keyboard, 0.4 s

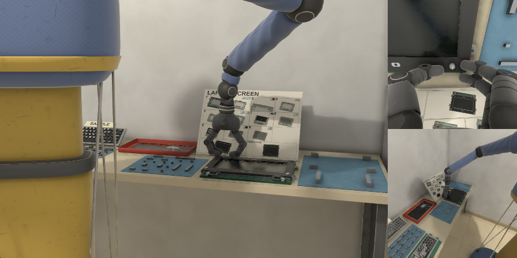R 122 426 1754, -3 100 8, -95 -5 31, 32, tips 0 -29 159, 15 26 160, -15 25 160. Base. Camera 442, 0 18 98, 100 0 0

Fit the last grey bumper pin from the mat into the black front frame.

> a2 r1 s2 k1 l1 z2 thumb 0 1 -1
